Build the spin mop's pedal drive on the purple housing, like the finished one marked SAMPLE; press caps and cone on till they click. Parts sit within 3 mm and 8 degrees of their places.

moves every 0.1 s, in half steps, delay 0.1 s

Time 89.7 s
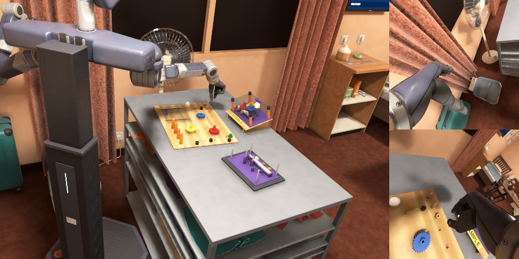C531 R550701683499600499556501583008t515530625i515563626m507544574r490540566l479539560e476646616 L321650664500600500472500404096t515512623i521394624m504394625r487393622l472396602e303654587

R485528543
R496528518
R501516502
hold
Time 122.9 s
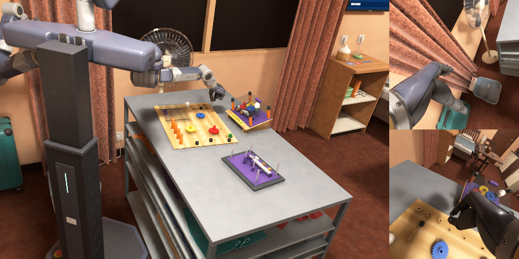C531 R555704671490597524592500538000t515536625i516552626m506544567r490542560l478541555e466652613 L321650664500600500472500404096t515512623i521394624m504394625r487393622l472396602e303654587

R540500399500506500500e505514494
R540498399498506501500e514512495
R538498400498506501500e518514494
R538498400500506500500e522514493
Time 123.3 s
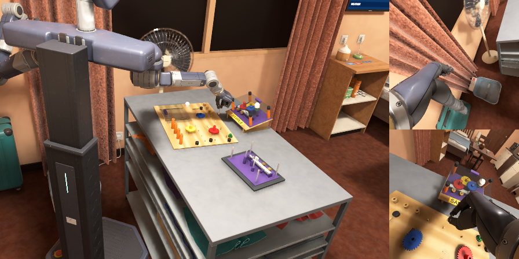C531 R563703650491597524594500534000t515536625i516552626m506544567r490542560l478541555e468656612 L321650664500600500472500404096t515512623i521394624m504394625r487393622l472396602e303654587

R538500400500506500500e530512493
R538500400500506500500e534512492
R538498400500506500500e540512490
R538498400500506500500e545510490
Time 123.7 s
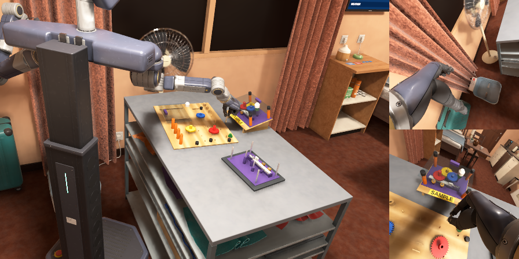C531 R571703628493597525595499530000t515536625i516552626m506544567r490542560l478541555e475659610 L321650664500600500472500404096t515512623i521394624m504394625r487393622l472396602e303654587

R538498400500506500500e549508489
R537500398498508501500
R537500398500508503500
R538498400501506502500
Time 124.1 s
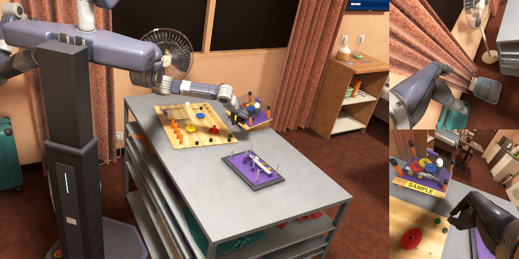C531 R580703604493597525597500524000t515536625i516552626m506544567r490542560l478541555e487660607 L321650664500600500472500404096t515512623i521394624m504394625r487393622l472396602e303654587

R539498402502506499500e563500478
R538498400500506500500
R537498401500506500500
R537498401500506500500
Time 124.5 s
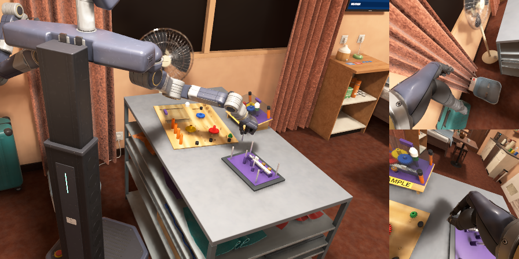C531 R588703585494597525598500520000t515536625i516552626m506544567r490542560l478541555e501661601 L321650664500600500472500404096t515512623i521394624m504394625r487393622l472396602e303654587

R537500401500506500500e566496459
R537498401499506498500e567490456
R537498401499506498500
R537500401500508500500
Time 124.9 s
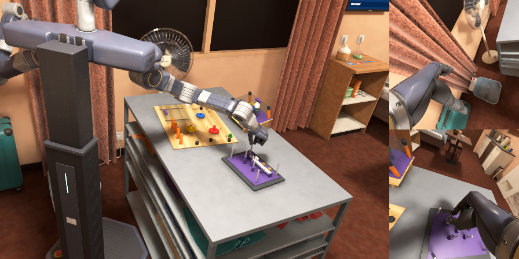C531 R596703564496597525599500516000t515536625i516552626m506544567r490542560l478541555e516659591 L321650664500600500472500404096t515512623i521394624m504394625r487393622l472396602e303654587

R535508405500508500500
R530518416
R518530447500504497500t502508498
R508536477t502509498l500500499e505506484
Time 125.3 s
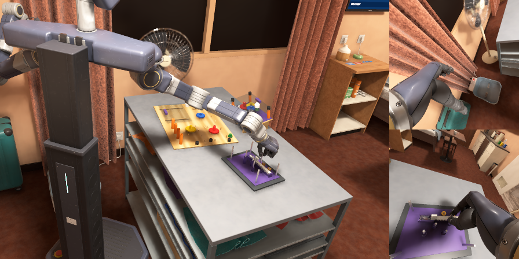C531 R603705545497597526599500512000t515536625i516552626m506544567r490542560l478541555e525660579 L321650663500600500472500404096t515512623i521394624m504394625r487393622l472396602e303654587

R501526494m500500499
Rt501507498
Rm500500501l501500500
R499498498500500500500m500500501
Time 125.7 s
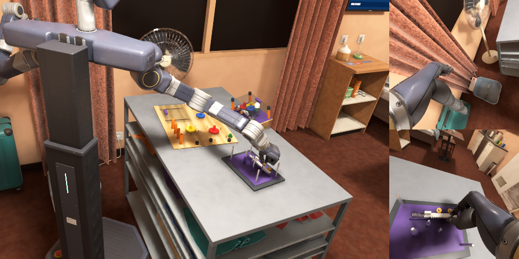C531 R603710544498597526599500511000t516536625i516552626m506544567r490542560l478541554e525660578 L321650664500600500472500404096t515512623i521394624m504394625r487393622l472396602e303654587

hold
R499500498
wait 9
R498498501
hold
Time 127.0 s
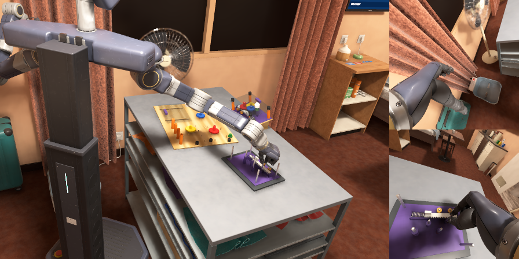C531 R603710544497597526599500511000t516536625i516552626m506544568r490542560l479541554e525660578 L321650664500600500472500404096t515512623i521394624m504394625r487393622l472396602e303654587

hold
hold
R499502498
R499504498
R499508498
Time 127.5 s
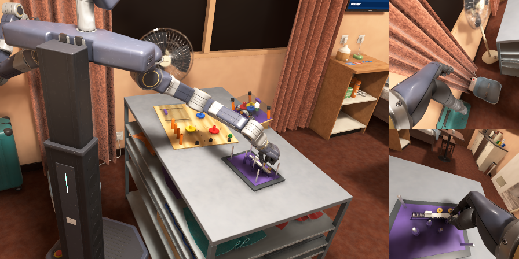C531 R603710544497597526599500511000t516536625i516552626m506544568r490542560l479541554e525660578 L321650664500600500472500404096t515512623i521394624m504394625r487393622l472396602e303654587

R499508498
R499506498
hold
hold
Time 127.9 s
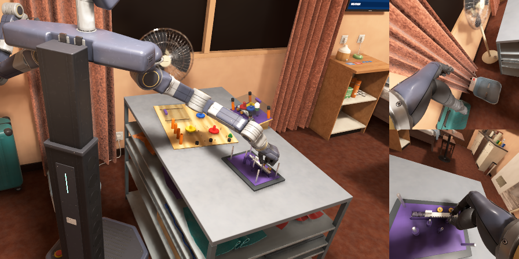C531 R603711544498597526599499511000t516536625i516552626m506544568r490542560l479541554e524661578 L321650664500600500472500404096t515512623i521394624m504394625r487393622l472396602e303654587

hold
hold
R500496500t500508498
R499490498m500500499
R499490498
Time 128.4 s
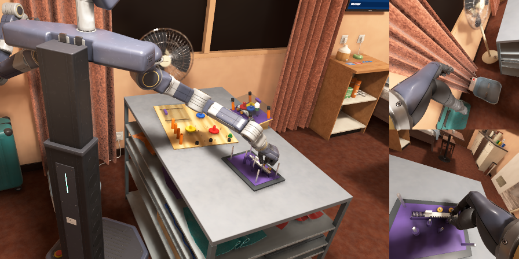C531 R603711545497597526599500511000t515536625i516552626m506544567r490542560l479541554e524661578 L321650664500600500472500404096t515512623i521394624m504394625r487393622l472396602e303654587

Rt501507498
Rm500500501
hold
Rl500500501
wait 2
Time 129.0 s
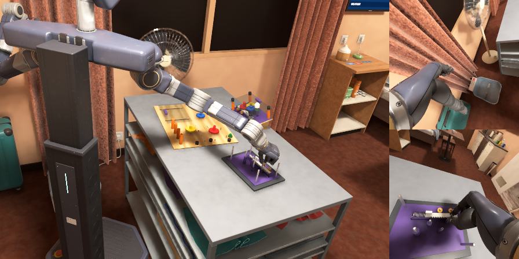C531 R603710545497597526599500511000t515536625i516552626m506544568r490542560l479541555e524660579 L321650664500600500472500404096t515512623i521394624m504394625r487393622l472396602e303654587

R502502499
R503506498
R500508497
R499510498
hold
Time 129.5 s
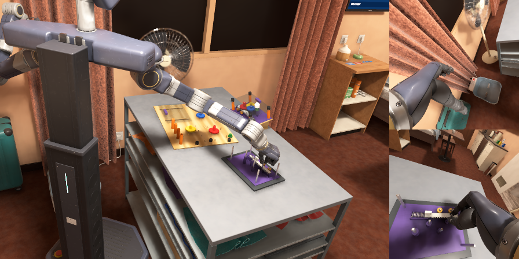C531 R603711544498597526599500511000t515536625i516552626m506544568r490542560l479541555e524661578 L321650664500600500472500404096t515512623i521394624m504394625r487393622l472396602e303654587

R499504498
hold
hold
hold
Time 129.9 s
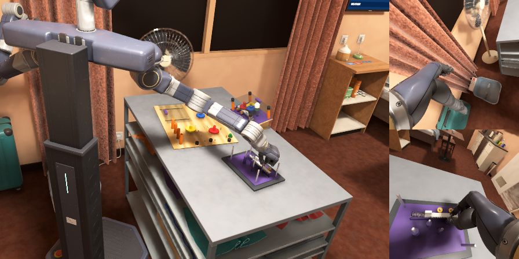C531 R603711545498597526599499511000t515536625i516552626m506544568r490542560l479541555e524661578 L321650664500600500472500404096t515512623i521394624m504394625r487393622l472396602e303654587

R499496498t501508498
R499490498m500500499l500500499
hold
Rt501507498
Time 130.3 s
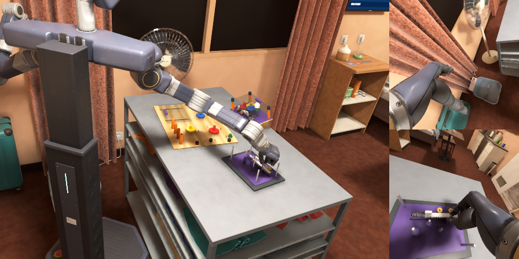C531 R603710545497597526599500511000t515536625i516552626m506544567r490542560l478541554e525661578 L321650664500600500472500404096t515512623i521394624m504394625r487393622l472396602e303654587

R499498498l501500500
Ri500499499m500500501
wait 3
R499502496
R500504493
R501508494
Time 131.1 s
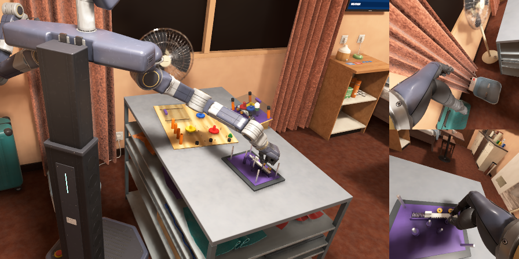C531 R603711544497597526599500511000t515536625i516552626m506544568r490542560l479541554e525661578 L321650664500600500472500404096t515512623i521394624m504394625r487393622l472396602e303654587

R500510497
hold
hold
Rt500507499i501497499r500499501l500499501
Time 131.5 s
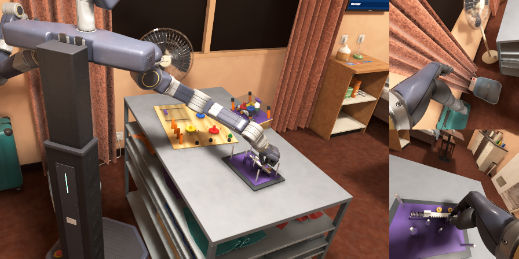C531 R604712544498597526599500511000t516539624i517550625m506544568r490542560l479541554e525661577 L321650664500600500472500404096t515512623i521394624m504394625r487393622l472396602e303654587

Rm500500501
Rt499506499i500498499m500500502r500499502l500499502
Rt500504499i499500500m500500503r500500503l500500502
Ri500501500m500500504r500500503l500500503
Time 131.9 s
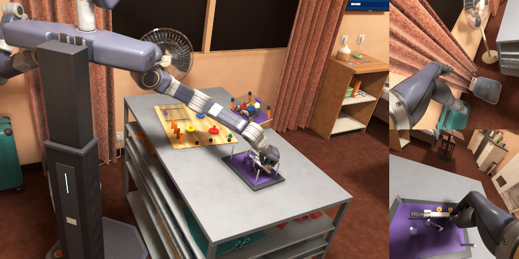C531 R604712544497597526599500511000t515539625i517550625m506544570r490541562l479540556e525661577 L321650664500600500472500404096t515512623i521394624m504394625r487393622l472396602e303654587

Rt500505499i500499500r500500503
R499500498t500507498i500497499
R498506497
R496512498t501507498i501494498m500500499r500500498l500500499
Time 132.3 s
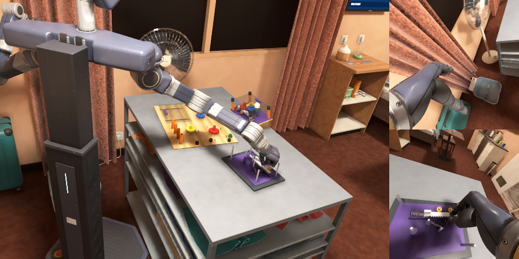C531 R604712544498597526599500511000t515541625i516552626m506544573r490541565l478540558e524661577 L321650664500600500472500404096t515512623i521394624m504394625r487393622l472396602e303654587

R496510498t501507498m500500497r500500497l500500498
hold
Rt500506498i501494498m500500497r500500498l501500498
Ri501495498
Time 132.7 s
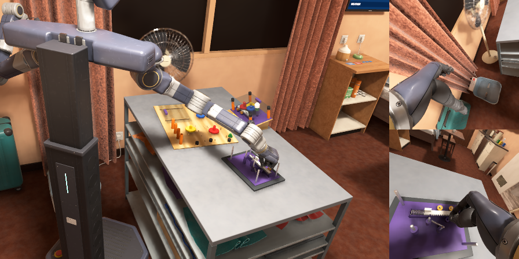C531 R603714544497597526599500511000t515542625i516552626m506544570r490541562l479540556e524662577 L321650664500600500472500404096t515512623i521394624m504394625r487393622l472396602e303654587

Rt500505498
Rt501502499i501497499m500500501
Rt501496499i500503500m500500503r500500502l500500502
Rt500491500i499508500m500500505
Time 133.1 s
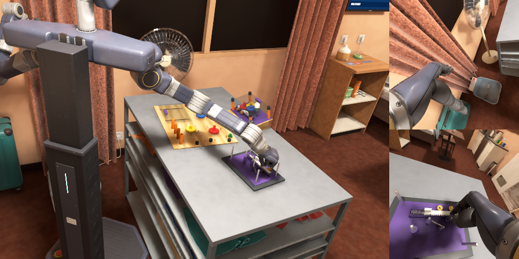C531 R603714544497597526599500511000t515540624i517554626m506544571r491541562l479540556e524662577 L321650664500600500472500404096t515512623i521394624m504394625r487393622l472396602e303654587

Rt500491500i499508500
Rt500494500r500500502l500500502
Rt500498500
Rr499500502
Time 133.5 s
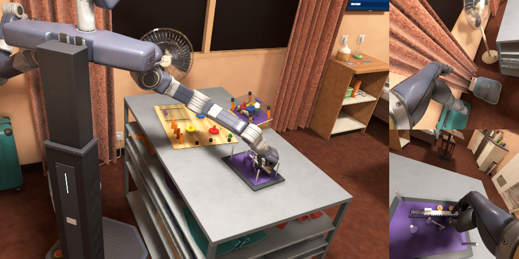C531 R603714544497597526599500511005t515532624i516561626m506544574r490541565l479539559e524662577 L321650664500600500472500404096t515512623i521394624m504394625r487393622l472396602e303654587

Rl500500501
Rr500500501
Rt500501500
hold
R499482498
R499460498e510480507
R499446498
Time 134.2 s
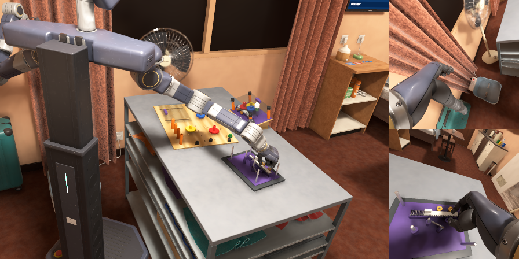C531 R603710544498597526599500511004t515533624i516561626m506544574r490541566l479539559e525660578 L321650664500600500472500404096t515512623i521394624m504394625r487393622l472396602e303654587

R499444498
R499462498
hold
R500498497
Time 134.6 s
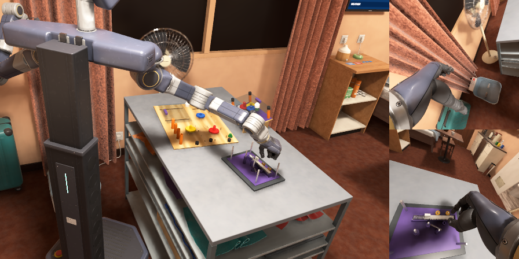C531 R603702544498597526599500511004t515533624i516561626m506544574r490541566l479539559e526657579 L321650664500600500472500404096t515512623i521394624m504394625r487393622l472396602e303654587

hold
hold
Rt509504500i500505501m500500502
Rt533518494i498535500m499504523r500499512l500500502
Rt547535480i502561489m497541550r497516542l498504525
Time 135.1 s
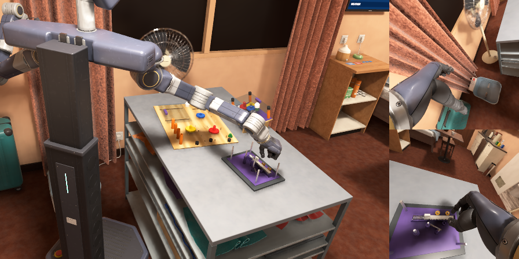C531 R603702544497597526599500511004t521535624i516565627m506544576r490540566l479539560e526657579 L321650664500600500472500404096t515512623i521394624m504394625r487393622l472396602e303654587

Rt539548465i509566476m496594534r494563551l489533544
Rt509552457i510546473m497598503r492597521l486571530
Rt494536469i508522481m502561481r495584488l484576499
Rt495516484i504504496r499534485l490540489
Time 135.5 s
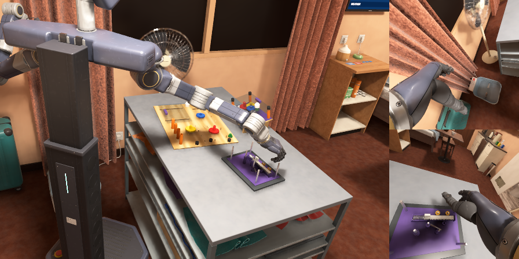C531 R603702544497597526599500511033t565592584i524639603m502640614r483619616l467591604e526657579 L321650664500600500472500404096t515512623i521394624m504394625r487393622l472396602e303654587

Rt496505496i502498502m502503497r501508494l498510493
Rt497494508i502493506m500464518r501483510l499497502
Rt489487515i503484512m500410507r504432512l504466512
Rt480481517i502477514m501399462r507403477l513430495
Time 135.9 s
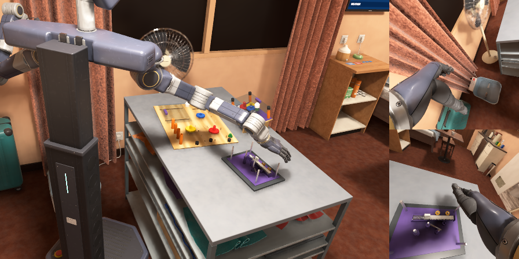C531 R603702544498597526599500511016t558598581i527633608m504625622r483626612l462612595e526657579 L321650664500600500472500404096t515512623i521394624m504394625r487393622l472396602e303654587

Rt477484510i501482510m501435441r506426445l515430465
Rt484491504m501482457r503471446l505461452
Rt492497501i500496501l505493469
Rt499497501m500501494r500501491l503501489
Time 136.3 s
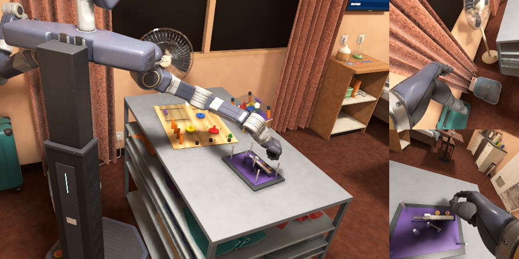C531 R603702544497597526599500511000t533580594i529611621m505539569r490537563l477536561e526657579 L321650664500600500472500404096t515512623i521394624m504394625r487393622l472396602e303654587

R499498498t500498501m500501495l501501496
R488482497501500502500t500498500
R474462495503500500500
R450486489506502501500
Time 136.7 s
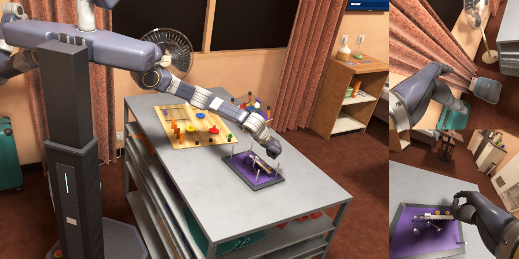C531 R601700543497596526599500511000t533578595i528610621m505540564r490538558l478538554e526657580 L321650664500600500472500404096t515512623i521394624m504394625r487393622l472396602e303654587

R425530486508504501500e476522515
R417558484511504502500
R424562484508502501500
R446558487506500501500
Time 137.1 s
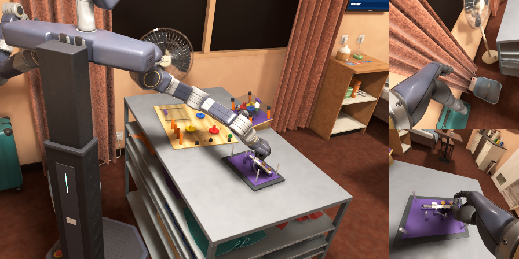C531 R586706541498595532600500508000t532578594i528610621m506540564r490538558l478538554e520663582 L321650664500600500472500404096t515512623i521394624m504394625r487393622l472396602e303654587

R472550493
R490532497
R499512498501502502500
hold
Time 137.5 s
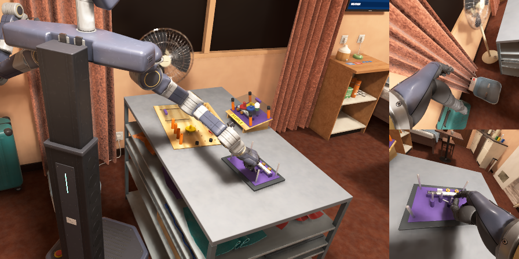C531 R581715540497594534600500508000t532578594i528610621m506540564r490538558l478538554e517667582 L321650664500600500472500404096t515512623i521394624m504394625r487393622l472396602e303654587

hold
hold
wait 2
R500524500
R501546502e494510495
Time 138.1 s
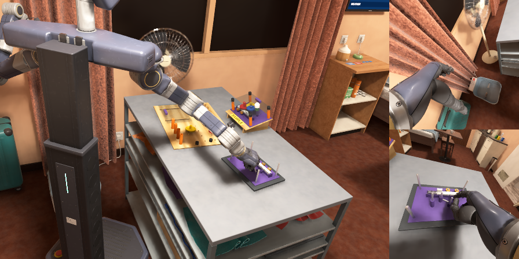C531 R581715540497594534600500508000t532578594i528610621m506540564r490538558l478538554e516668582 L321650664500600500472500404096t515512623i521394624m504394625r487393622l472396602e303654587

R500544500e495508496
R500530497
R500518497
hold
